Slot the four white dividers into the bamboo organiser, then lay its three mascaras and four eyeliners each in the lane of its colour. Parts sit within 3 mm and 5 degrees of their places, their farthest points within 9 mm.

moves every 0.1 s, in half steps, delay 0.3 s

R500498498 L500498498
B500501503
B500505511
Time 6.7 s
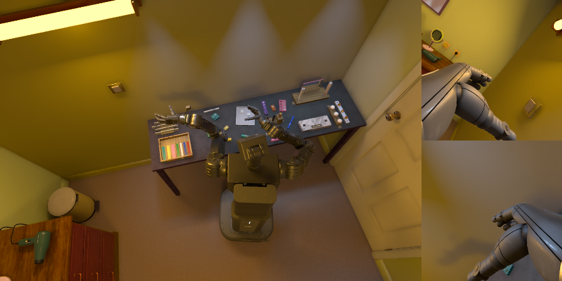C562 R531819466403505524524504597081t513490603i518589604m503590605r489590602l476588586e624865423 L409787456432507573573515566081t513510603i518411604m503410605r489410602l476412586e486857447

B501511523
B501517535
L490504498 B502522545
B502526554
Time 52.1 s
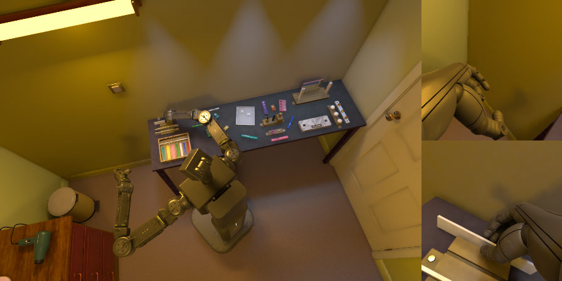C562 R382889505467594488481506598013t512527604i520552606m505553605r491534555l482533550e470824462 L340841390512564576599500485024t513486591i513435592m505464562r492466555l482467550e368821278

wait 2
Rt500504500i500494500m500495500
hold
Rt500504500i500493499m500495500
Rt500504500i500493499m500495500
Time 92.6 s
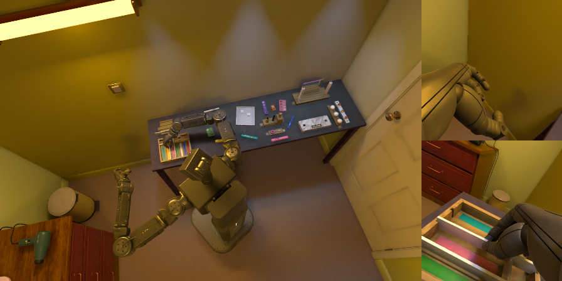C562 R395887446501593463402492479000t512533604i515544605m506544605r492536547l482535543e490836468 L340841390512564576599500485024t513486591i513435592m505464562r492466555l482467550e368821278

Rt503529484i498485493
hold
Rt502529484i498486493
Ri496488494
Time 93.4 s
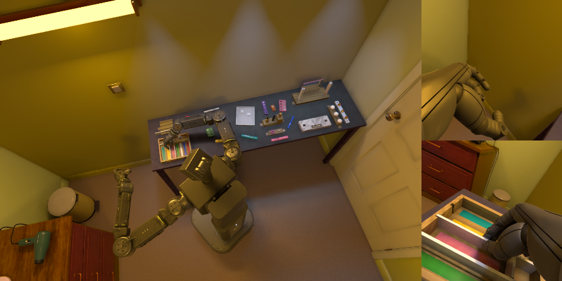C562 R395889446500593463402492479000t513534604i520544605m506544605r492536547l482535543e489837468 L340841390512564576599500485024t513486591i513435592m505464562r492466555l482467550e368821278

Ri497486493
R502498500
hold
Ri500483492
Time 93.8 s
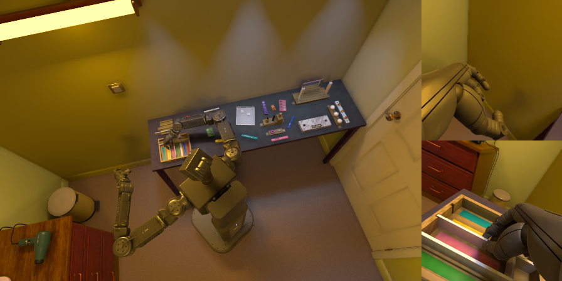C562 R395889446501593463402492479000t513534604i519545605m505544605r492536547l482535543e489837468 L340841390512564576599500485024t513486591i513435592m505464562r492466555l482467550e368821278

hold
hold
Rt502529485i499485493
hold
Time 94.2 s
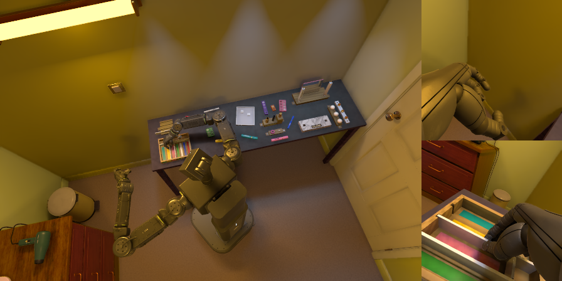C562 R395889446501593463402492479000t512534604i517544605m504544605r492536547l482535543e489836468 L340841390512564576599500485024t513486591i513435592m505464562r492466555l482467550e368821278

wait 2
Rt501518492i500490496m500490495
Rt500503499i500498499m500498499
Rt500499500i500501500m500501500
Rt500499500i499502500m499501500
Rt500499500i499502500m500502500
Rt500498500i499502500m499502500
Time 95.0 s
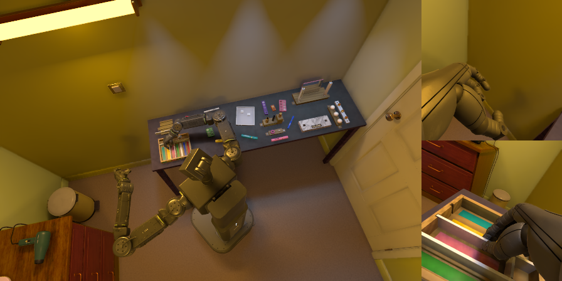C562 R395889446501593463402492479000t513532604i518545605m505545606r492536547l482535543e490836468 L340841390512564576599500485024t513486591i513435592m505464562r492466555l482467550e368821278

Rt500495500i500505500m499506500r500500501l500500501
Rt500495500i502505500m500505500r500499503l500499502
Rt500497500l501498505
Ri502502500m501502500r500498506
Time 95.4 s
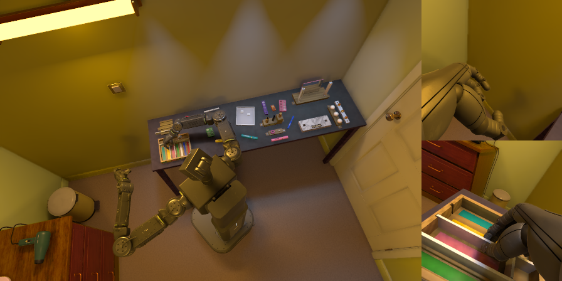C562 R395889446501593463402492479005t513530604i517548605m505547606r492536547l482535543e490836468 L340841390512564576599500485024t513486591i513435592m505464562r492466555l482467550e368821278

Rr500500504
Ri501500500r500500503
R502498498r500500502l500500501
R502496498l500500501
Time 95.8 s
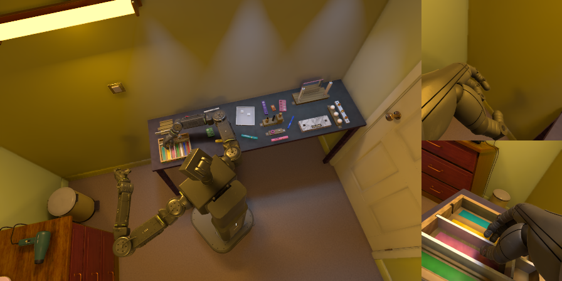C562 R395889446501593463402492479013t513526604i519552605m505552606r492534553l482533547e490836468 L340841390512564576599500485024t513486591i513435592m505464562r492466555l482467550e368821278

R502488498l500500502
R502472500r500500501
R502458504500504500500
R500456512500514500500
R500462524500530500500
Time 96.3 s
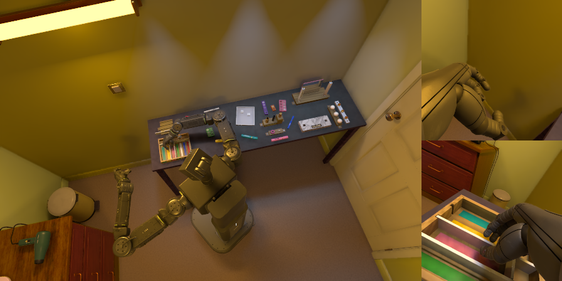C562 R394888446501593463402492479013t513526604i520552605m505552606r492534554l482533549e490836468 L340841390512564576599500485024t513486591i513435592m505464562r492466555l482467550e368821278

R497476538502548498500
R495484548502560498500e518450508
R493490554500570496500e512442506 Le498500502
R493490556500574498500
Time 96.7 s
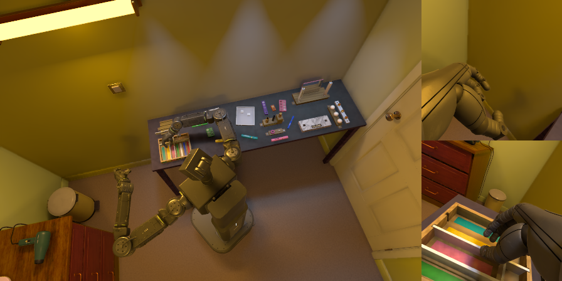C562 R394882448497593464401493489013t513526604i520552605m505552606r492534555l482533550e492831470 L340841390512564576599500485024t513486591i513435592m505464562r492466555l482467550e368821278

R493492556500576498500
R493490556500578498500
R491492556500578498500
R491492558500580498500
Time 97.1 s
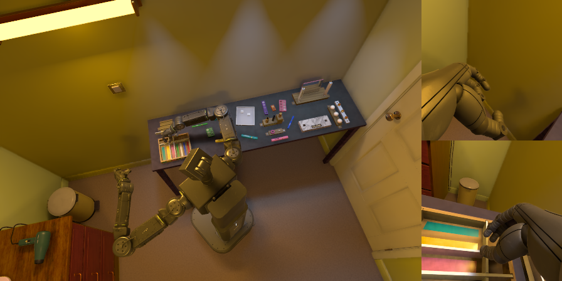C562 R392880457486594468404495527013t513526604i520552605m505552606r492534555l482533550e494822471 L340841390512564576599500485024t513486591i513435592m505464562r492466555l482467550e368821278

R491492558498580498500
R491492556498580498500e466504493
R491492556498580498500
R491494554498576498500
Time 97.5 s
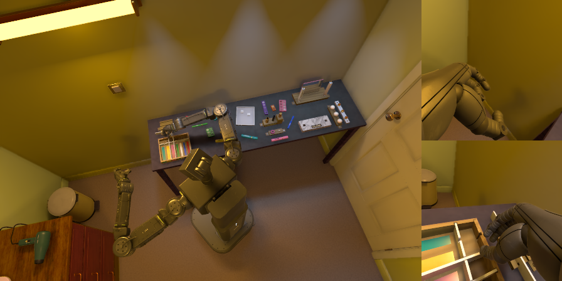C562 R390879465477594475421497561013t513526604i520552605m505552606r492534555l482533550e493821470 L340841390512564576599500485024t513486591i513435592m505464562r492466555l482467550e368821278

R491498552498570498500
R493502544498558498500
R496504530500540498500
R500504518500524498500
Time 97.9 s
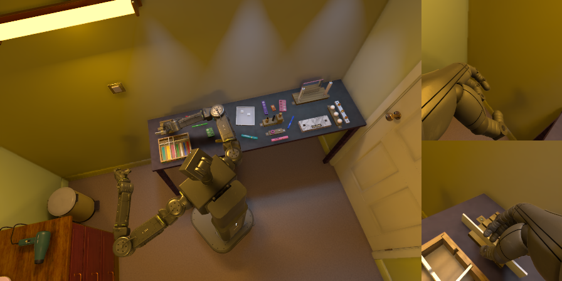C562 R388878475469594485455499589013t513526604i520552605m505552606r492534555l482533550e487821469 L340841390512564576599500485024t513486591i513435592m505464562r492466555l482467550e368821278

hold
hold
hold
R502502502500502502500
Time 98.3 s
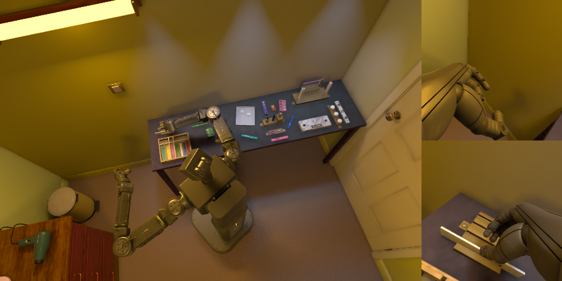C562 R387879481467594493479500598013t513526604i520552605m505552606r492534555l482533550e481823467 L340841390512564576599500485024t513486591i513435592m505464562r492466555l482467550e368821278

R502508504
R502522504
R504534502e498514498
R504544500e492516496
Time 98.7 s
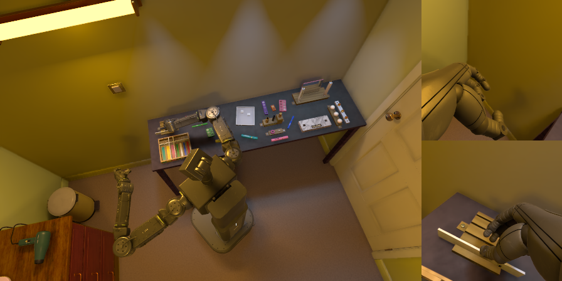C562 R387880482467594494482500598013t513526604i520552605m505552606r492534555l482533550e481823467 L340841390512564576599500485024t513486591i513435592m505464562r492466555l482467550e368821278

R504546500e494520496
R502538498
R504526500
hold
